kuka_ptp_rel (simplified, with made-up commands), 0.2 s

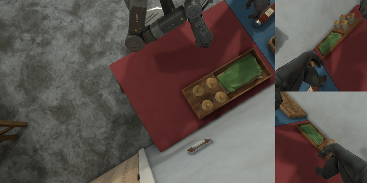R joints 19 28 -42 140 8 -107 50, 330 -121 955, 0 0 -100, 100 3 0, 32, tips 15 23 124, 24 71 125, 6 71 125, -10 40 66, -21 39 59. L joints 21 44 -31 131 36 -83 28, 383 174 955, 0 0 -100, -92 38 0, 32, tips 15 -23 125, 24 -70 126, 6 -70 125, -10 -40 66, -22 -40 59. Torso joints 372. Base. Camera 454 -646 2057, -12 11 -99, 66 75 0

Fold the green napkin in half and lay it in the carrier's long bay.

END
